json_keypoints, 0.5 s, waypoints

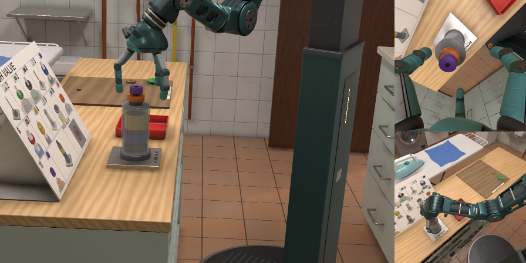R 213 455 193, 0 0 -100, -80 -60 0, 118, tips 0 -66 153, 59 34 153, -59 34 153. Base. Camera -609 1795 618, 43 -84 -32, -88 -46 4
{"arm": {"points": [213.2, 455.1, 313.2, 268.4, 496.1, 193.0, 158.2, 413.3, 193.3], "thumb": [0.0, -65.5, 152.8], "index": [59.1, 34.1, 152.6], "middle": [-58.8, 34.0, 152.6]}, "base": [0.0, 0.0, 0.000]}

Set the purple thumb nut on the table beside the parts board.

{"arm": {"points": [233.8, 469.7, 315.3, 289.8, 511.3, 195.3, 178.3, 427.6, 195.3], "thumb": [0.0, -67.4, 152.4], "index": [59.5, 34.1, 152.5], "middle": [-59.0, 34.4, 152.6]}, "base": [0.0, 0.0, -0.001]}
